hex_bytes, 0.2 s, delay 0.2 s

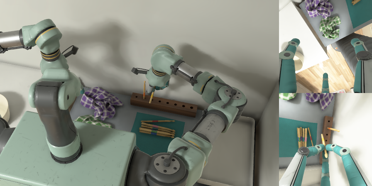R 66 1022 903, -8 96 28, 59 -18 79, 4, tips 0 -11 146, 8 4 146, -9 5 145. L -279 889 787, 0 100 0, 97 0 -24, 142, tips 0 82 147, 71 -41 147, -71 -41 147. Camera 1205, 0 76 65, 100 0 0

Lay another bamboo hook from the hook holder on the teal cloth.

7867B67E78BC84393AFFF8008008008008008008008008007FF8057FF800800800000800800800800800800800800800
